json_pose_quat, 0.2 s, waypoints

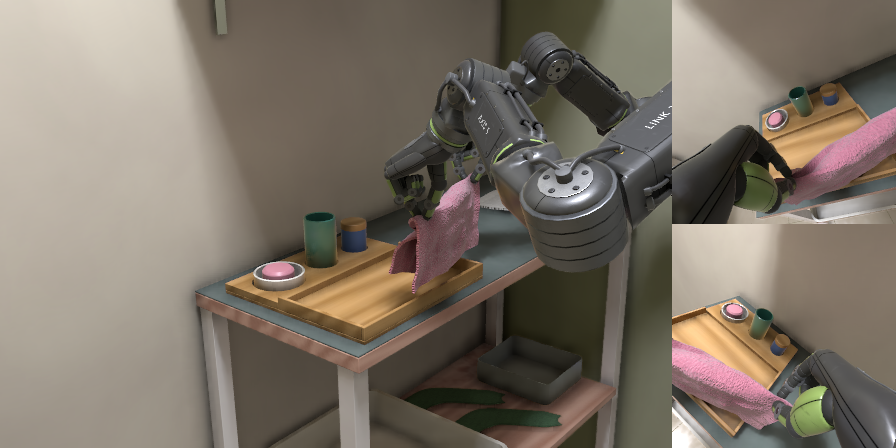R 486 14 167, -2 18 -98, 100 6 -1, 0, tips 16 41 122, 16 58 123, 6 45 63, -10 43 56, -22 42 51. L 473 218 168, -1 -17 -99, -100 -4 2, 0, tips 16 -40 123, 16 -56 124, 6 -44 63, -10 -43 56, -22 -42 51. Base. Camera -41 1231 544, 52 -79 -33, -84 -54 -4
{"right": {"position": [0.486, 0.014, 0.167], "rotation": [0.068, -0.683, -0.725, -0.060], "gripper": 0.000, "thumb": [0.016, 0.041, 0.122], "index": [0.016, 0.058, 0.123], "middle": [0.006, 0.045, 0.063], "ring": [-0.010, 0.043, 0.056], "little": [-0.022, 0.042, 0.051]}, "left": {"position": [0.473, 0.218, 0.168], "rotation": [0.065, 0.717, -0.691, 0.056], "gripper": 0.000, "thumb": [0.016, -0.040, 0.123], "index": [0.016, -0.056, 0.124], "middle": [0.006, -0.044, 0.063], "ring": [-0.010, -0.043, 0.056], "little": [-0.022, -0.042, 0.051]}, "base": [0.000, 0.000, 0.000]}

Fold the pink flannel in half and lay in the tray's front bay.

{"right": {"position": [0.450, 0.051, 0.165], "rotation": [0.061, -0.717, -0.691, -0.062], "thumb": [0.017, 0.054, 0.117], "index": [0.018, 0.045, 0.118], "middle": [0.006, 0.044, 0.063], "ring": [-0.010, 0.042, 0.056], "little": [-0.021, 0.041, 0.051]}, "left": {"position": [0.454, 0.261, 0.164], "rotation": [0.070, 0.677, -0.731, 0.055], "thumb": [0.017, -0.057, 0.117], "index": [0.019, -0.040, 0.118], "middle": [0.006, -0.045, 0.063], "ring": [-0.010, -0.044, 0.056], "little": [-0.021, -0.041, 0.051]}}
